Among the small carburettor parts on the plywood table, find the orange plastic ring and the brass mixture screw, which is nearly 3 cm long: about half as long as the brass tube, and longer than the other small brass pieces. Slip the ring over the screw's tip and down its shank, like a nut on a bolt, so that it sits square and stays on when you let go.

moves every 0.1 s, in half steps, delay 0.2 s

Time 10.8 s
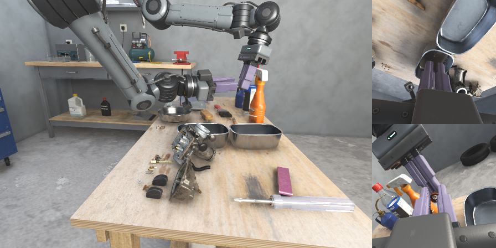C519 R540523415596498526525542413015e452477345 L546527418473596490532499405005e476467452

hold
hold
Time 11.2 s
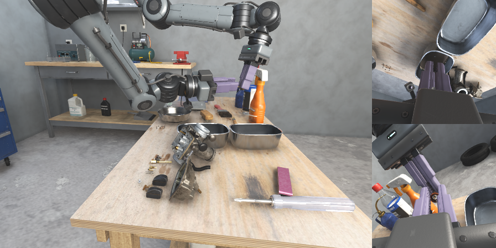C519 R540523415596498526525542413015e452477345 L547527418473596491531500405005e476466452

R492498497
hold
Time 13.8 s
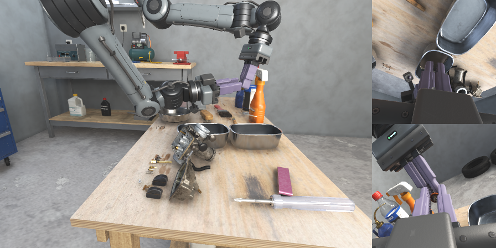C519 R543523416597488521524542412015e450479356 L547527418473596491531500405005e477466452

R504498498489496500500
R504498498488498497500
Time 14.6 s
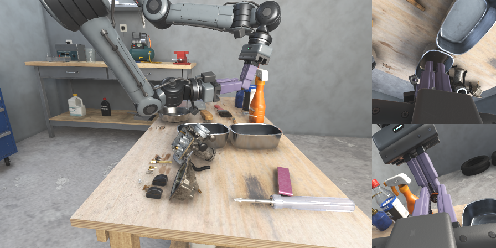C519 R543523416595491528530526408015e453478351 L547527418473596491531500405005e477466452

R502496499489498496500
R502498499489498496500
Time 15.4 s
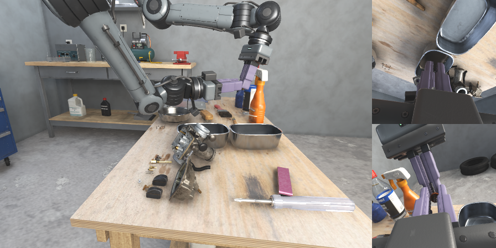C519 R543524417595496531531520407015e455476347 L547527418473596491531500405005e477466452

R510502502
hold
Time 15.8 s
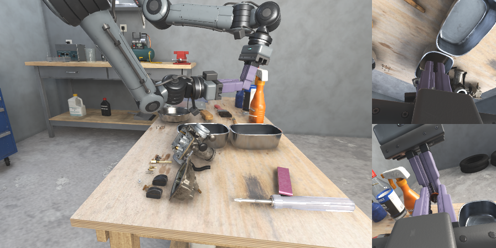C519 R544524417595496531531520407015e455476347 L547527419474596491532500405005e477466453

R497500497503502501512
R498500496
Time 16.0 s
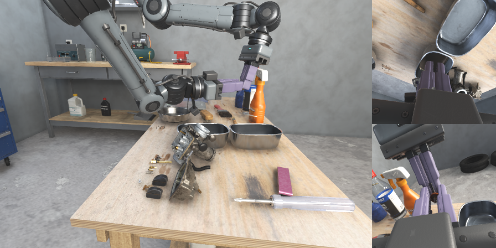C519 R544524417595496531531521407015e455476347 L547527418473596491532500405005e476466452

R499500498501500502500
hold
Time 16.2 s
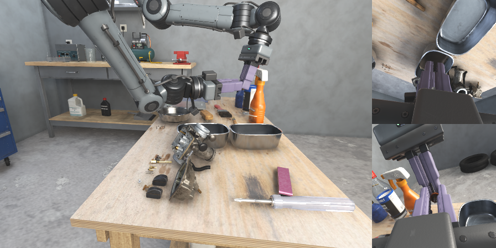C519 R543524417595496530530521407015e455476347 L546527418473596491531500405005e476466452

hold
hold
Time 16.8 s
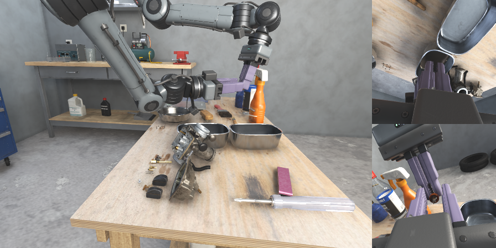C519 R543524416595497530530522407027e455476346 L546527418472596491531500405005e476466452

R471494484e495498474
R458492475e489498461 L500500500500498500500
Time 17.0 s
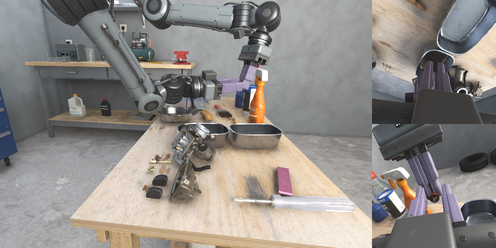C519 R542524416595497531530522407027e455476345 L546527418472596491531500405005e476466452

R451486463e483498446 L498502501503492497500
R449480450e470498432 L495502504505486491500
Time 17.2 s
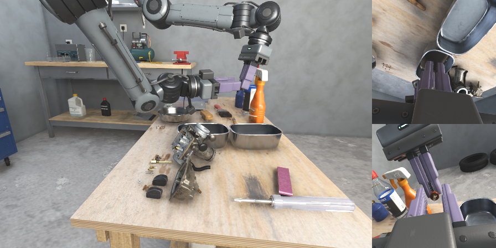C519 R537522413595497530530522407027e454475341 L546527418472596491532500405005e476466452

R450478437e466492425 L492506510508474483500
R451476430e458488420 L487510515510462478500
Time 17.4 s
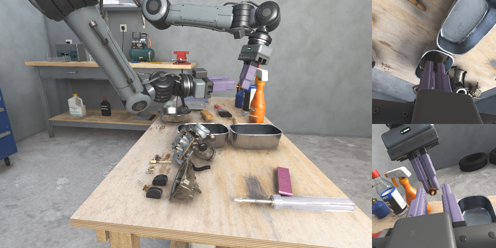C519 R533521410595497530530522407027e451475333 L546527419475596491535501406005e474469453

R454474426e449486420 L482514519514450478500
R456474426e449480424 L478518523515440480500
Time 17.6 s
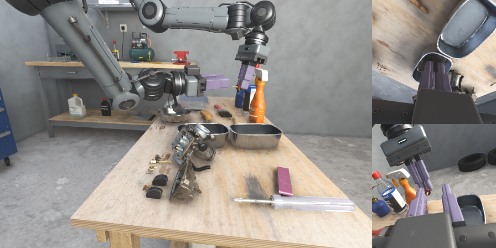C519 R526518400595497530530522407027e446474324 L545528420485599492550500413005e468474456

R459476433 L474522525513436485500
R466480443 L472526526511434491500
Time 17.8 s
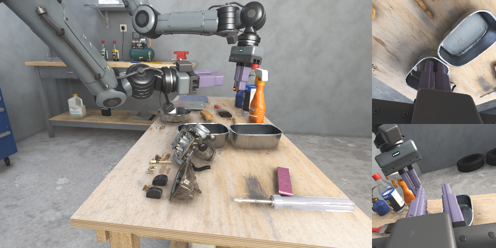C519 R522515394595498530530522407027e441471315 L543530422492600495564501423005e462478460

R478486460e469486466 L470528526508432494500
R486492478e471496480 L468530527505432498500
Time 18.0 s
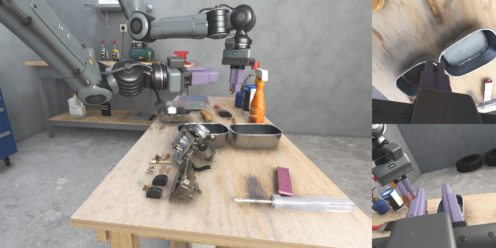C519 R518513387595497530530522407027e437468309 L540532425498600498581501441005e458481465

R491498491 L465540529508432499500
L467550528513434499500
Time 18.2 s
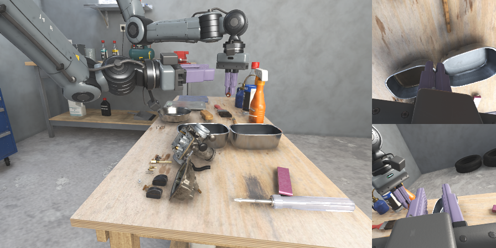C519 R515511382595497530530522407027e434467307 L536536428500600501596500471005e455482468

L468560527518436501500
L468570527521440502500
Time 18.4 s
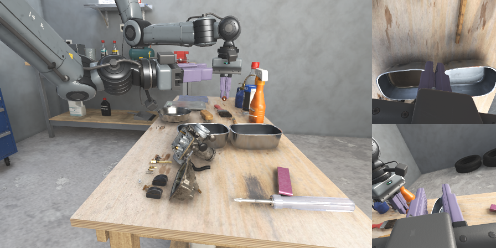C519 R515511382595497531530522407027e434467306 L532540431500600504599501490005e453483471

L472574526521450502500
L478574519517460503500
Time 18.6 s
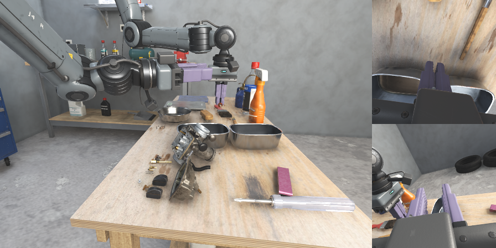C519 R515511382595497530530522407027e434467306 L529547434497599511599501514005e454483471

L487566510511474504500
L493554503505488502500
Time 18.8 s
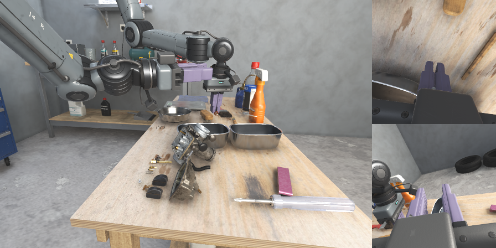C519 R515511382595497530530522407027e434467306 L525558437492598519594500535005e455482469

L498538501
L498524501
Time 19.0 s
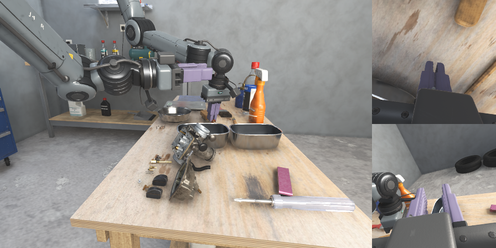C519 R515511382595497530530522407027e434468306 L525564438490597521592500540005e457481465

L500512500500500500500
L500506500
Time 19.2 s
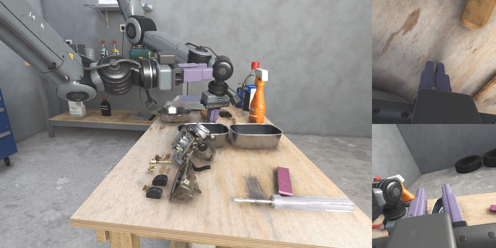C519 R515511382595497530530522407027e434468306 L525567438490597521591500540005e457481464

hold
hold
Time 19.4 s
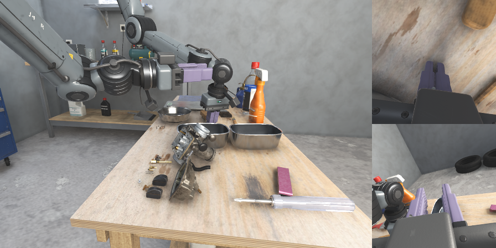C519 R515511382595497530530522407027e434467306 L524568438490597521591500541005e457481464

L500500500500500500519
hold
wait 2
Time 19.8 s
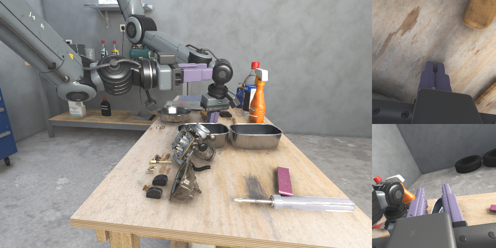C519 R515511382595497530530522407027e434468306 L524568438490597521591500541005e457481464

hold
hold
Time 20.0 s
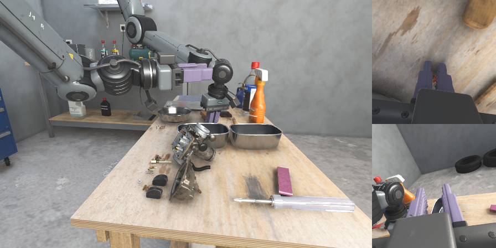C519 R515511382595497530530522407027e434467306 L524568438490597521591500541024e457481464

hold
L499498503
L499492503
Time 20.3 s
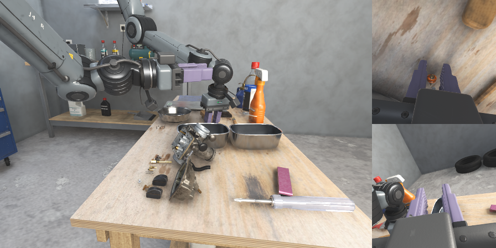C519 R515511382595497530530522407027e434467306 L524568438490597521591500541024e457481464

L500478500
L502464495
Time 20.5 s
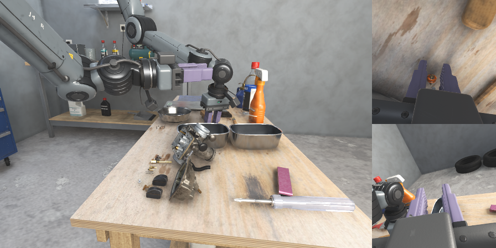C519 R515511382595497530530522407027e434467306 L524567438490597521591500541024e457481464

L509454481
L515446469
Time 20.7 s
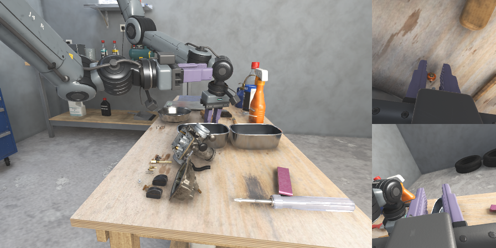C519 R515511382595497530530522407027e434467306 L525563438490597521591500541024e457481466

L518444461
L516448462
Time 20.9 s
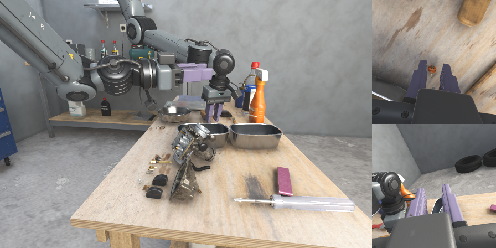C519 R515511382595497530530522407027e434467306 L526557434490597521591500540024e458481466

L513460470
L508476483
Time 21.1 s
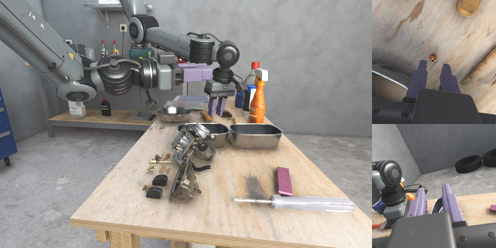C519 R515511382595497530530522407027e434467306 L528550429490597521591500540024e461479464

L503490492
L501496497
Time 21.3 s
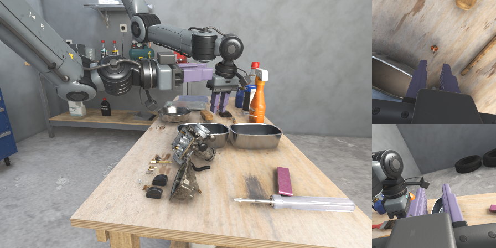C519 R515511382595497530530522407027e434467306 L529548428490597521591500541024e463478464

hold
hold
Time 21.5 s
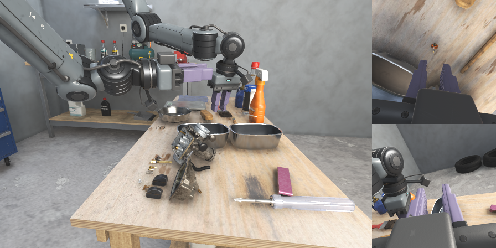C519 R515511382595497530530522407027e434468306 L529548427490597521591500541024e463478464

hold
hold
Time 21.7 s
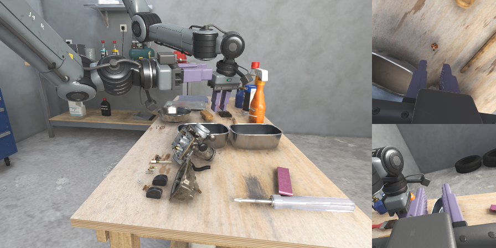C519 R515511382595497530530522407027e434467306 L529548427490597521591500541024e463478464

hold
hold
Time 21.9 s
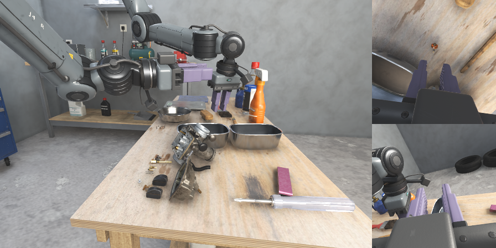C519 R515511382595497530530522407027e434467306 L529548427490597521591500541024e463478464

hold
hold
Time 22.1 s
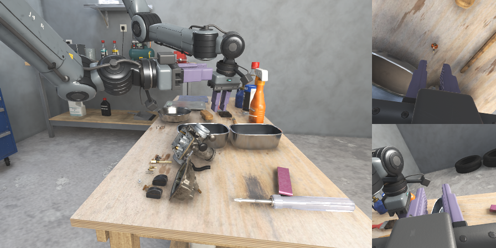C519 R515511382595497530530522407027e434467306 L529548427490597521591500541024e463478464

hold
hold
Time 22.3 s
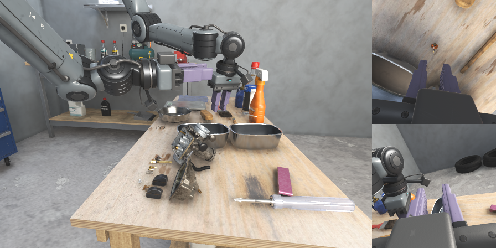C519 R515511382595497530530522407027e434467306 L529548428490597521591500541024e463478464

done
